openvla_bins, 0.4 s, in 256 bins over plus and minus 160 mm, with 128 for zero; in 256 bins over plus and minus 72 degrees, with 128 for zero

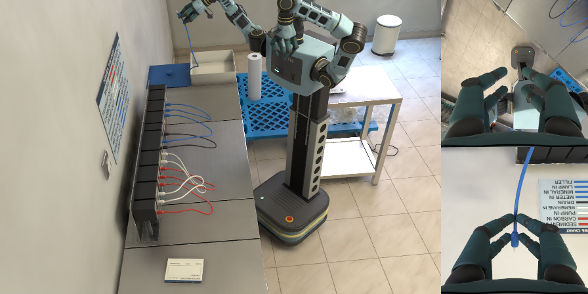R -188 -654 2063, -80 47 39, 4 67 -74, 1, tips 19 -7 132, 19 10 132, -19 14 131, -19 -13 131. L 253 -375 1639, 6 74 67, -65 -48 59, 22, tips 19 19 131, 19 -19 131, -19 -19 131, -19 19 132. Base. Camera 2325, -6 -74 -67

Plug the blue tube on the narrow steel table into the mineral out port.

127 128 129 128 128 128 0 128 128 128 128 128 128 128 128 128 128 128 128 127 127 129 128 128 128 50 128 128 128 128 128 128 128 128 128 128 128 128 128 128 128
